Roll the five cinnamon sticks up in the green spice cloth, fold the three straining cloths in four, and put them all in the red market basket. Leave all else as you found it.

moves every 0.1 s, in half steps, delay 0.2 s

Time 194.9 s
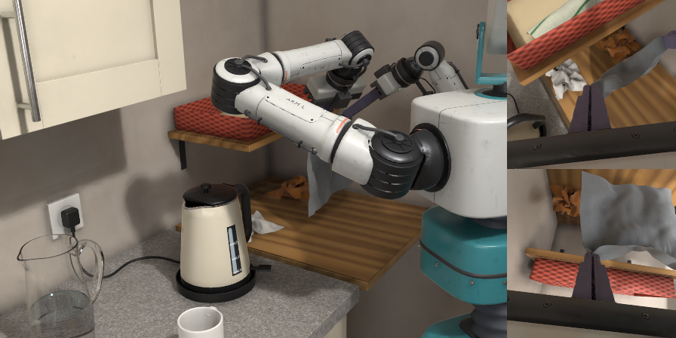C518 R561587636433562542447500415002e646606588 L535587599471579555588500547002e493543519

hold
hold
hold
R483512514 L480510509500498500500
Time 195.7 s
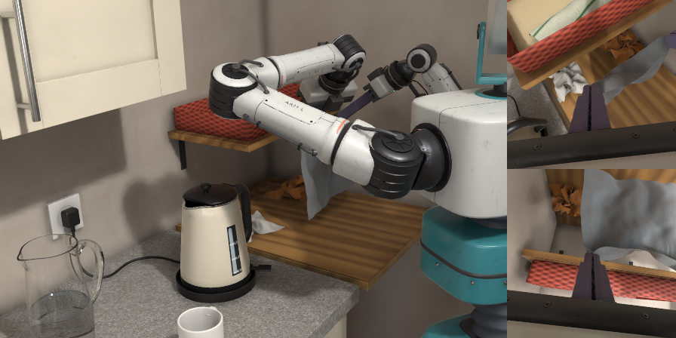C518 R556591640434562542447500415002e645605588 L529591602471579554588500548002e492545518

R474528522499500498500 L470526516
R479530519 L473528514500498500500
R483530514499500498500 L478530510500498500500
R493534505 L492530503499496498500e497508499
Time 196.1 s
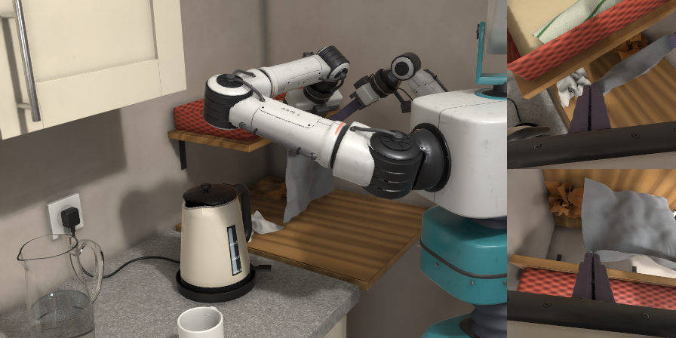C518 R549597645435564541447500415002e641604587 L522597605470579554587500549002e489549516

R507536495498502497500 L505534494e503502505
R516538491 L515534490496498498500e503506508
R517538489498500497500 L517536489494498499500
R520534486498500497500 L521534485496498498500
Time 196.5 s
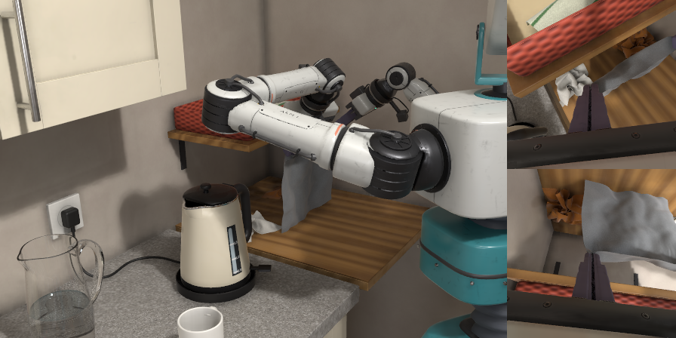C518 R549605645436566540447500415002e641606586 L521604606470580552586500551002e489551516

R525530483498500497500 L525530483496498498500
R529528478498500497500 L528528481495498496500
R529526478498500497500 L530526480495498496500
R530526480498502497500 L531526479496498498500
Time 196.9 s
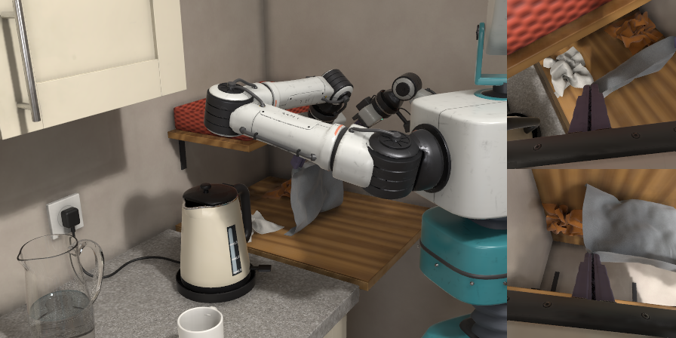C518 R554612642438567539447500415002e645612584 L525611602470582549585500552002e490553518

R531526479498502497500 L533528477496498498500
R533526477498502497500 L531528479496496498500
R531526479498500497500 L530526477496498498500
R531526479498500497500 L530526477495498496500
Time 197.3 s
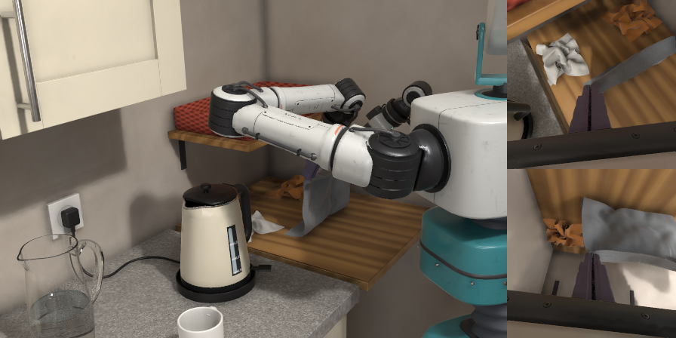C518 R560617638439569539446500416002e650618582 L532616598471584546585500553002e491555522

R533526480498502497500 L531526479495498496500
R531524479498502497500 L531526479496498498500e514500520
R531524479498502497500 L533526477496498498500
R531526479498502497500 L533524477496498498500
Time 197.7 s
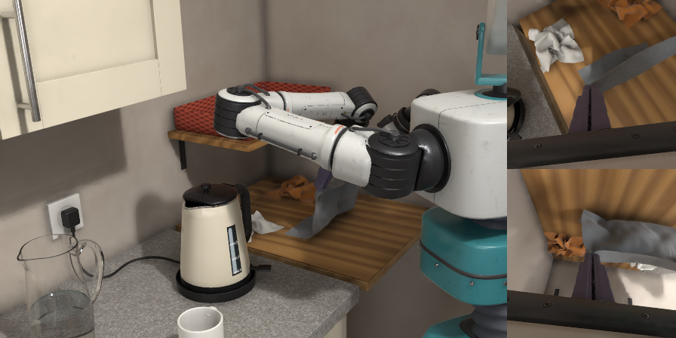C518 R568623632441571539445500417002e656624579 L539623592472586543584500555002e493557526

R533526477498502497500 L530526477495496496500
R533524477498502497500 L531526479
R530522480498502497500 L531524479496498498500
R518514488498502497500 L520514486
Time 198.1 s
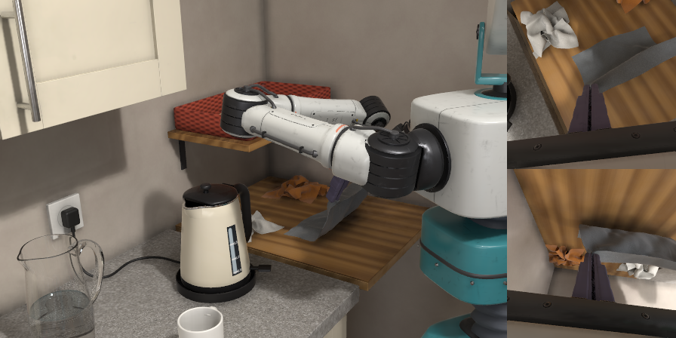C518 R575629627444573539443500417002e662628575 L546628587473588540582500557002e496558530

hold
hold
hold
R500500500 L500500500
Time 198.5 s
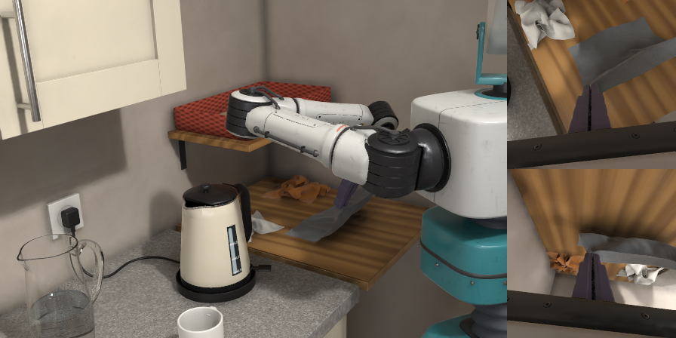C518 R578631625445574539442500418002e666630573 L550631585473588538582500557002e498559533

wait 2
R501514502497500495500 L495514506498498497500
R502528503492500488500 L490528514494496495500
R502532506489500488500 L485532517492494496500
R500530507489500488500 L484530518492496496500
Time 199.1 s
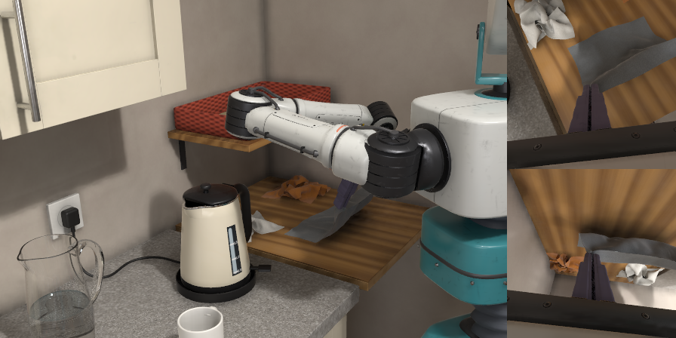C518 R578632625446576538443500418002e665630573 L549632586474589538582500558002e498560533

R493526515491500487500 L480526524493496493500
R481526522493500486500 L471524529493496493500
R473526528491500487500 L467524533493496493500
R470524530491500487500 L467526533493494493500
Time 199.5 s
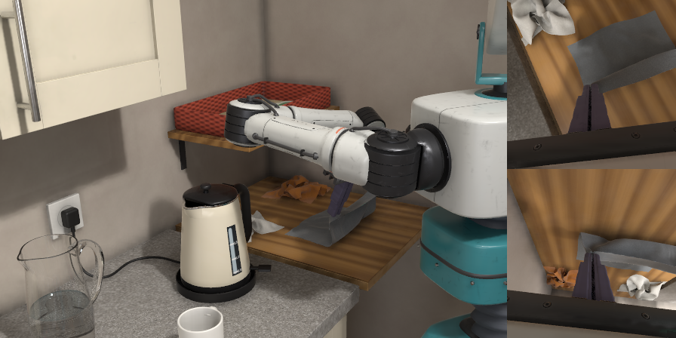C518 R578639627454583531443499418002e662627576 L546639590476592531580500561002e497564532

R470526530492502488500 L468528531493494493500
R470530528492502488500 L469532529493496493500e501508502
R472532526492500488500 L470534528493496493500e502510503
R474530525492500488500 L474530525493496493500
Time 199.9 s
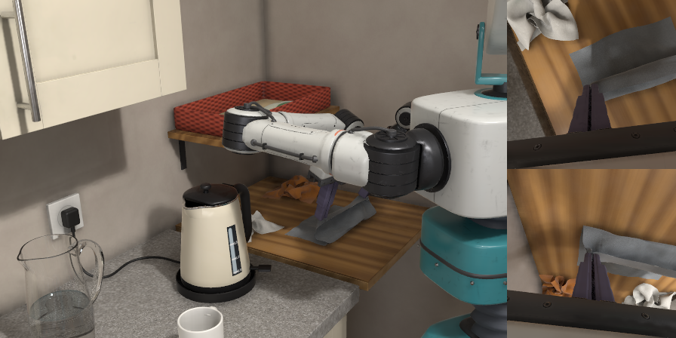C518 R571645634463589525442500418002e652620581 L538645597480595524577500564002e496568532

R479528519495500489500 L479528519494496495500
R483524514497500492500 L481526515495498496500
R487522513497500495500 L486524512496498498500
R491518511498500497500 L490520510499498498500
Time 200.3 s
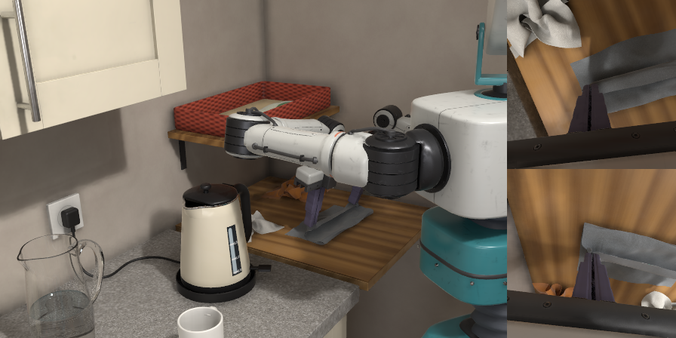C518 R566652639472594520443500418002e642612583 L532652602485597518575500566002e497570533

R495512506 L493512505
hold
hold
L500500500
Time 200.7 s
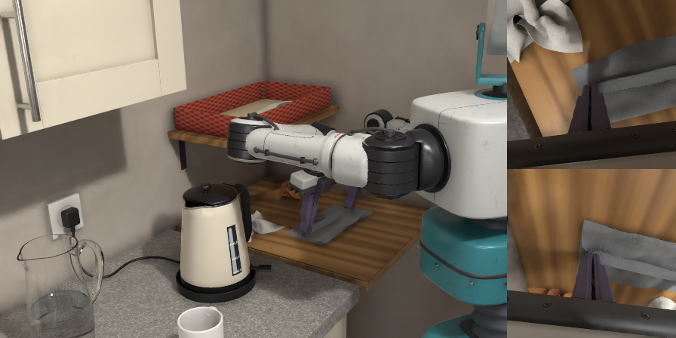C518 R564656641474595518443500418002e638609583 L530656605486598516574500567002e498573534

R500500500499500498518 L498500501499500498518
R500502500 L498502501
R498504501 L498506501
R498506501501500502500 L498506501501500502500
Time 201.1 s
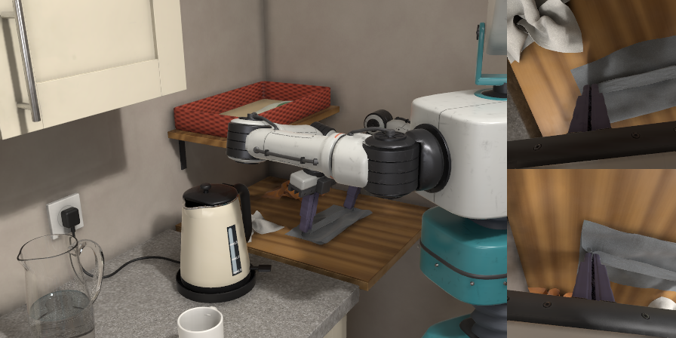C518 R563656641475595518443500418002e638608583 L530656605487598516575499567002e498573533

R498504501 L498506501
R498504501501502502500 L498506501501500502500
R497504502502502503500 L498504501502500503500
R493502505503500505500 L495502503505500504500
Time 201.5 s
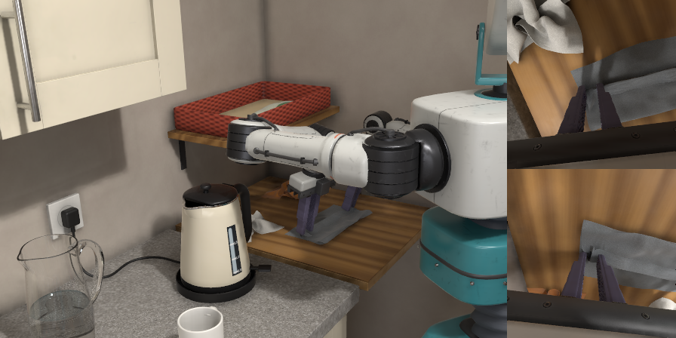C518 R563657641474595518443500418020e638609583 L529657605486598516574500567020e498573534

R490500507505500507500 L491500508507500507500
R488498508505500507500 L487498509508500509500
R485500510505500507500 L485498510508500509500
R483500511506500508500 L483498511510500508500
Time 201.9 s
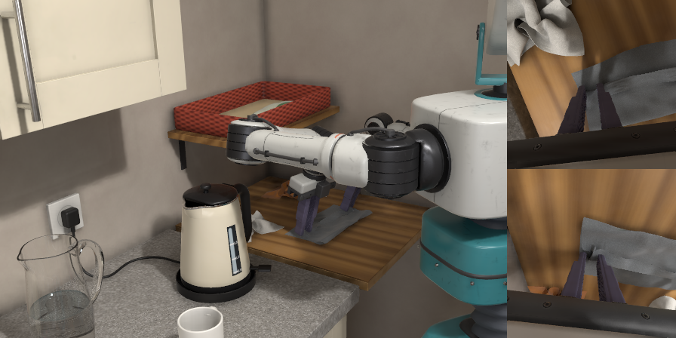C518 R562657642471593520442500418020e639610583 L528658606483597519574500567020e498574533

R482500510506500508500 L483500511509500506500
R485500510506500508500 L483500511507500507500
R483498511506500508500 L483500511508500509500
R486498512506500508500 L487498509510500508500
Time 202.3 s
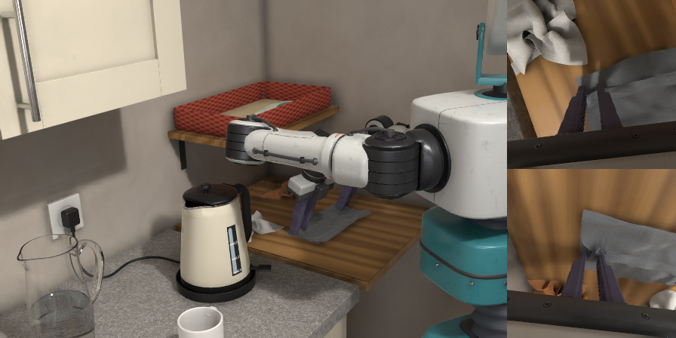C518 R558657645466591524442500418020e639611582 L525657608477594526575500567020e497573533

R488496508505500507504 L488496508510500508504
R492488506505500507500 L492488506508500509500
R495478503506500508507 L495478503508500509507
R498472504506500508500 L497470502508500509500
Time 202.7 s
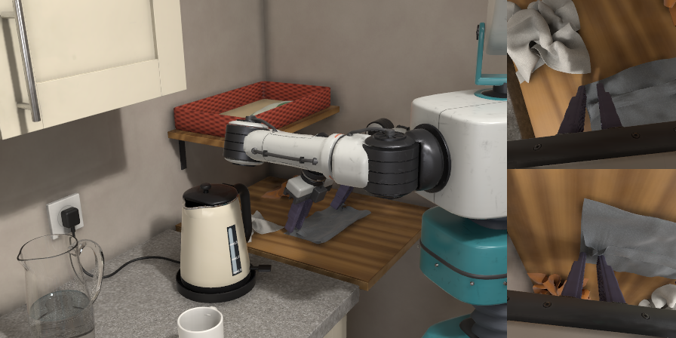C518 R555657647461588527442500418020e639612582 L522657610472590533575499567020e496574532

R497468502506500508510 L497466502508500509503
R497464502505500507500 L497462502508498509500
R498464501505500507500 L498464501509500506500e498478497
R500476500 L498478501505500504500e499486498
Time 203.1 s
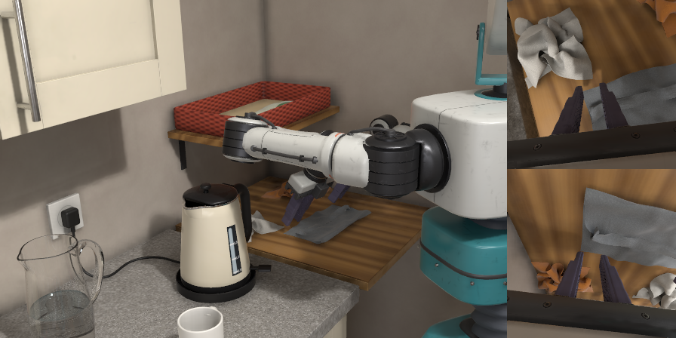C518 R554651647455584531442500418030e641614581 L521651611466586538575500567030e496571531

L500494500e500498500
Le500500500
R498500501
hold
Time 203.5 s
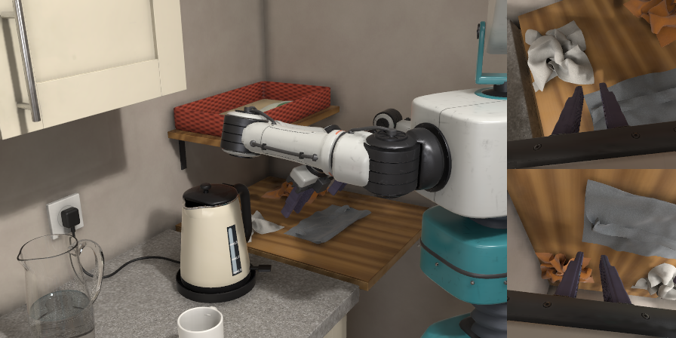C518 R554646647453582533442500418030e643614582 L521646611463583541574500567030e496569531

R502500499500500500497 L502500499500502500500
R514508493499500498496 L512508489495508496500
R528516484497500495500 L521518478490514492500
R533518480495500493500 L525522476487518492500
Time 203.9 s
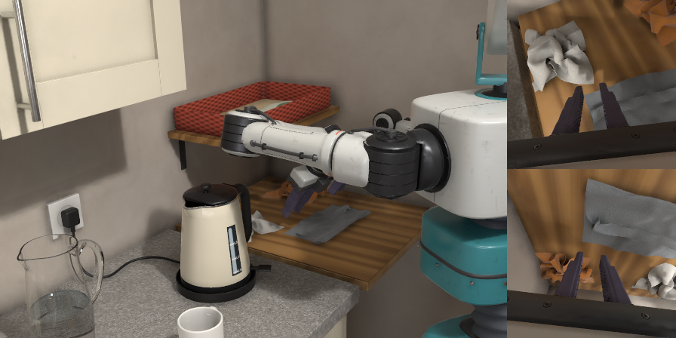C518 R554646648453582533442500418030e642614582 L521646611463583542575500566030e496569531

R530518484495500493500 L523522480487518492500
R524520486495498493497 L519522482489518491500
R521520488495500493500 L516522484489518491500
R513522494495500493500 L509522492491512494500
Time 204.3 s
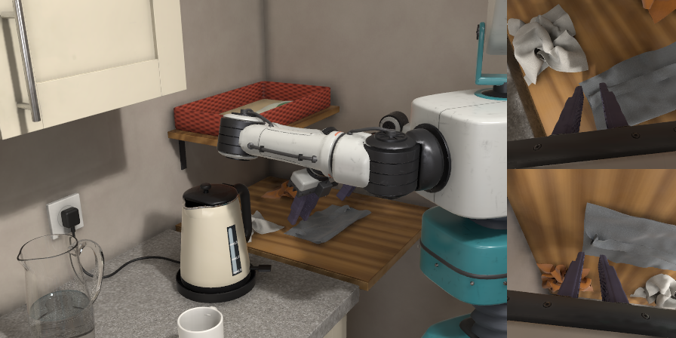C518 R561649644456585531442500418026e647618581 L526650606473588538582501557030e494570529

R503526498497500495500 L502522499495506496500
R500526500498500497500 L500524500495504496500
R500524500498500497500 L500522500496504498500
R500514500
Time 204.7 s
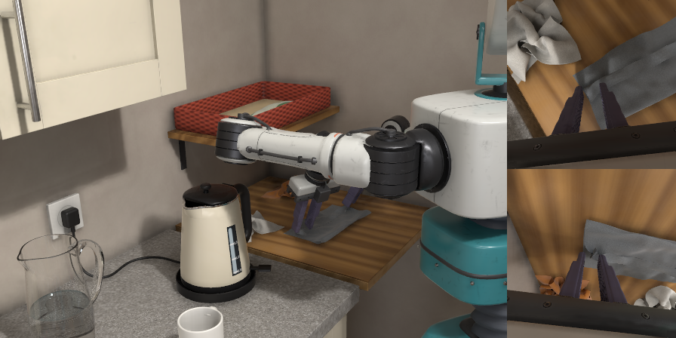C518 R563654642460587528442500418023e647619580 L528655604481592535587500549030e493571527

L500504500
R500500500500500500497 L500500500
R500498500500500500496
R500500500500500500509
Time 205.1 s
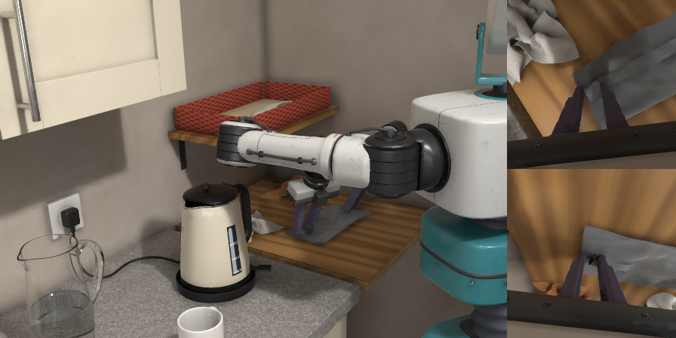C518 R563658642461588527442500418023e647619580 L528658604482593533588500547030e493573528

R500500500
hold
hold
R500500500500500500497 L500500500500500500497
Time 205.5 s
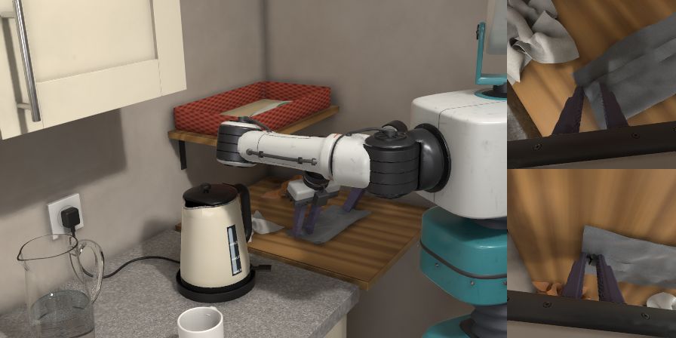C518 R563658642461588527442500418019e647619580 L528658604482593533588500547030e493573528

R500500500500500500497 L500500500500500500496
hold
L500500500500500500497
R500500500500500500497
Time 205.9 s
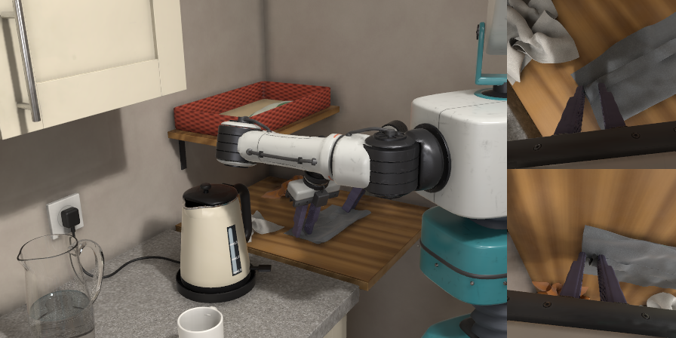C518 R563658642461588527442500418018e647619580 L528658604482593533588500547026e493573528

R500500500500500500497 L500500500500500500497
hold
L500500500500500500497
hold
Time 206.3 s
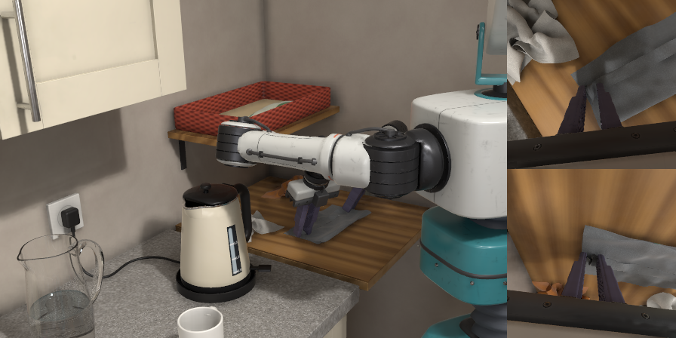C518 R563658642461588527442500418019e647619580 L528658604482593533588500547020e493573528

R500500500500500500497 L500500500500500500497
R500500500500500500497
L500500500500500500497
hold
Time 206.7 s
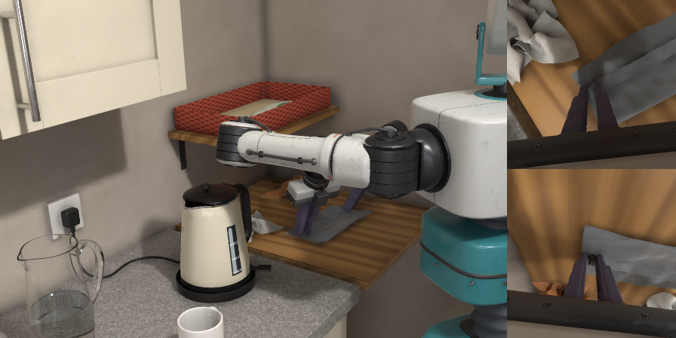C518 R563658642461588527442500418016e647619580 L528658604482593533588500547014e493573528

L500500500500500500497
R500500500500500500497
R500500500500500500497 L500500500500500500497
hold
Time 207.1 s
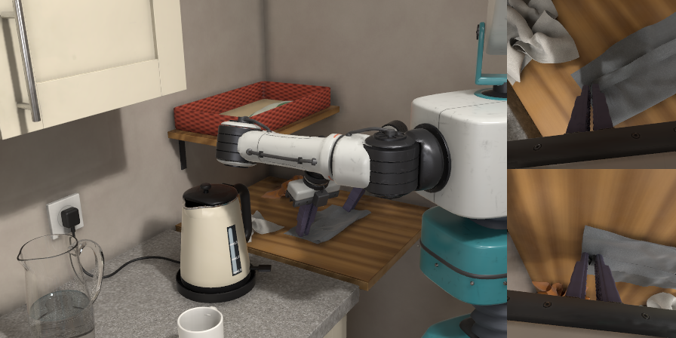C518 R563658642461588527442500418013e647619580 L528658604482593533588500547006e493573528

hold
R500500500500500500497
hold
R500500500500500500497 L500500500500500500508
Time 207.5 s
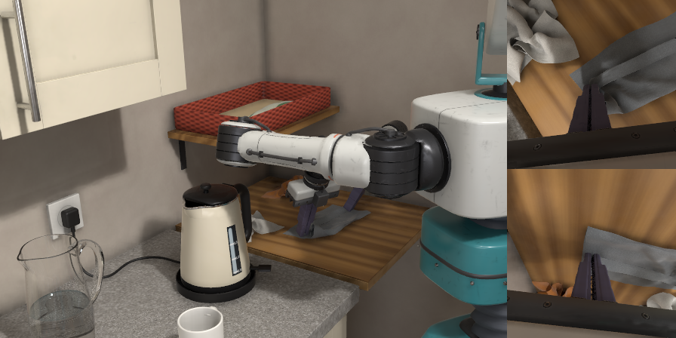C518 R563658642461588527442500418010e647619580 L528658604482593533588500547002e493573528

hold
hold
hold
hold
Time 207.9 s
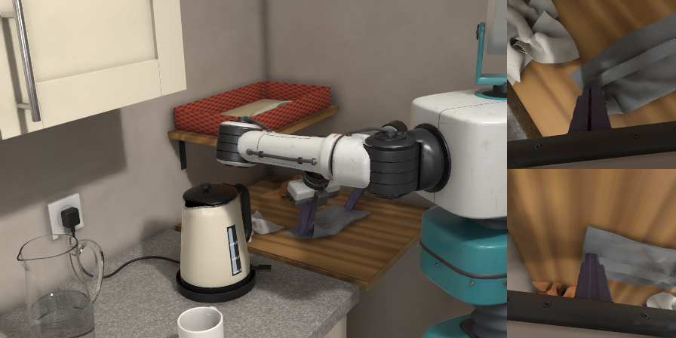C518 R563658642461588527442500418000e647619580 L528658604482593533588500547002e493573528

hold
hold
R500500500500500500497
hold
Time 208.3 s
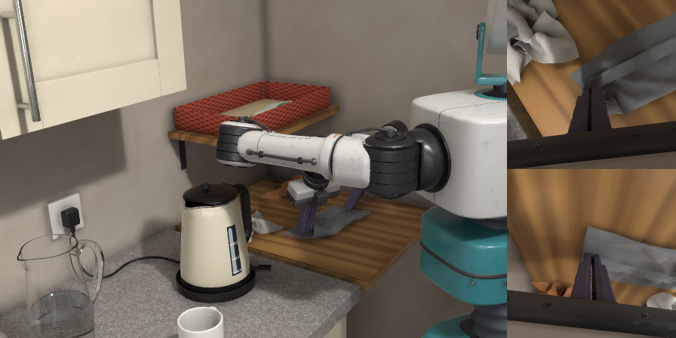C518 R563658642461588527442500418004e647619580 L528658604482593533588500547002e493573528

hold
R505480497500500500505 L507480495500500500505
R510460493501500502500 L515460490
R512452492502500503490 L518452488500498500500e499470498
R510454490 L517454489
R510456490501500502500 L517456489500498500500
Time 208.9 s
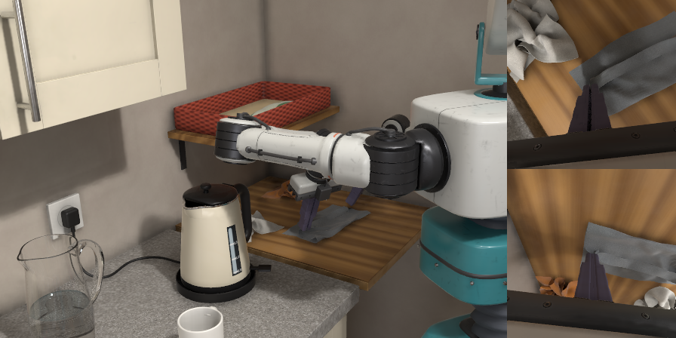C518 R565652641460587528442500418000e648619580 L530652603482593534588500547002e493571527

R510456490502500503500 L515456487501496502500
R512454489 L515454487
R510458490501500502500 L515456490
R507474495 L508474494
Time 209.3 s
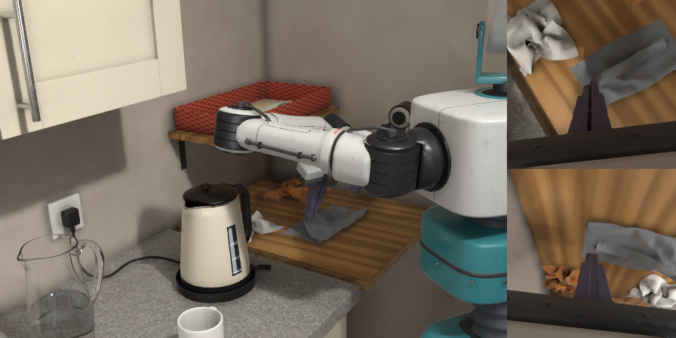C518 R567642639458586529442500418000e650618581 L533642600481592534587500549002e493565527

R502492499
hold
hold
hold
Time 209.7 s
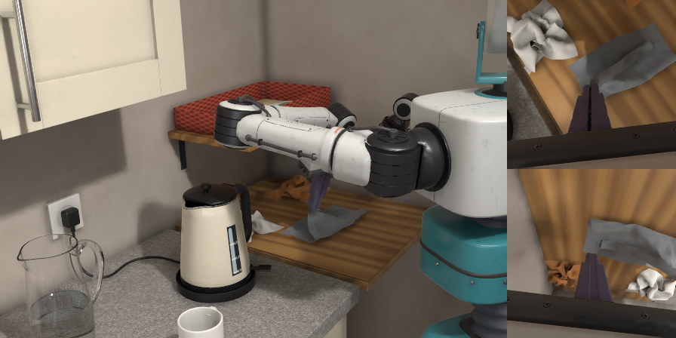C518 R569637638458586530442500418000e651617582 L535637599481592534587500550002e493563527

R486512500497500495510
R472526498493500490515
R469532497491500487500 L500500500
R472532498491500487517
R474530498491500487500
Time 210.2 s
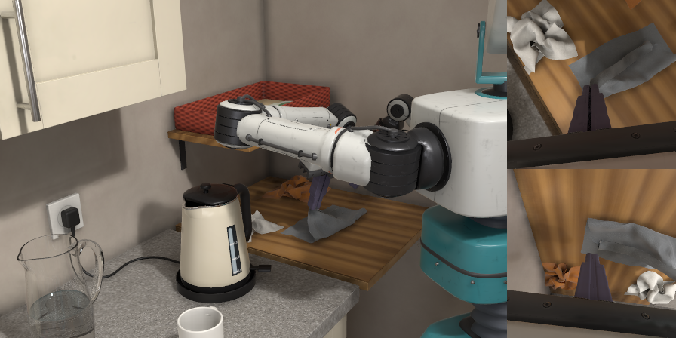C518 R565640638461588527442500418006e647615583 L535638599481592534587500550002e493563527

R474530498491500487507 L500500500
R477530499492500488500
R483532500492500488500
R493532500494500492500
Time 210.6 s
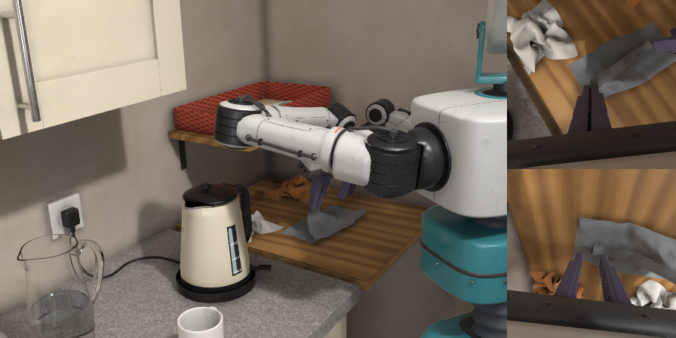C518 R559647638471593520442500418030e637608583 L535637599481592534587500550002e493563527

R497532499497500495500
R500532500498500497500
R500528500498500497500
R500518500
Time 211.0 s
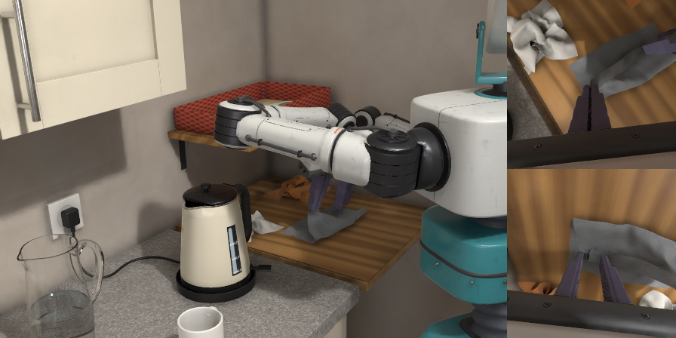C518 R557654638477596516442500418030e631603582 L535638599481592534587500549002e493563527

R500506500
hold
hold
hold
